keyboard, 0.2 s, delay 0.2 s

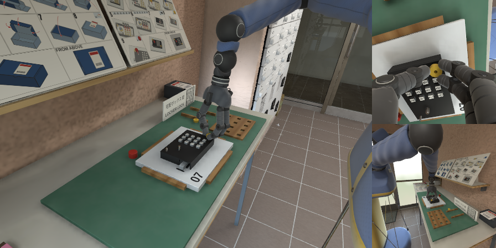R 112 439 785, -10 99 -12, 67 -2 -75, 13, tips 0 -18 176, 15 17 178, -15 17 178. Base. Camera 522, 3 46 89, 100 -6 0

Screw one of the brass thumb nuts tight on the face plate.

> k3 e21 l2 x12
